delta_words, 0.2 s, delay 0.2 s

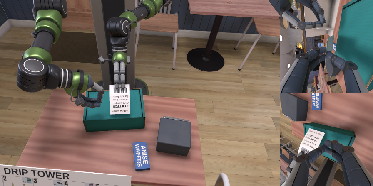R -138 572 470, 40 91 14, -86 42 -29, 0, tips 0 -5 144, 12 3 146, -12 3 146. L -63 577 550, 5 34 -94, -2 94 34, 0, tips 0 6 144, 12 -7 146, -12 -7 146. Base. Camera 742, 2 74 67, 100 -2 0

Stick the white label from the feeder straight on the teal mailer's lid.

R right 0 open 1t500500500i500499500m500499500 L left 29 away 7 ccw 1t500493497i500506497m500508497 B500500500
